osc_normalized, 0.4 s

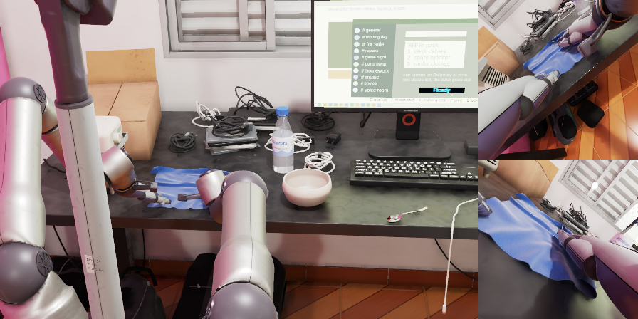R 748 151 706, 27 9 -96, 92 25 29, 34, tips 61 114 82, 33 159 106, 6 170 110, -22 161 106. L 565 282 744, -9 -1 -100, -98 -16 9, 35, tips 61 -114 82, 33 -159 106, 5 -173 106, -22 -160 106. Camera -775 -554 1675, 83 35 -43, 36 -93 -5

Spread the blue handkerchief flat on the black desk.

[0.001, 0.000, -0.026, 0.000, 0.000, 0.000, 0.36, 0.000, 0.000, 0.000, 0.000, 0.000, 0.000, 0.000, 0.000, 0.000, 0.000, 0.000, 0.000, 0.000, 0.000, 0.000, 0.000, 0.000, 0.000, 0.40, 0.000, 0.000, 0.000, 0.000, 0.000, 0.000, 0.000, 0.014, 0.017, 0.000, 0.000, 0.000]
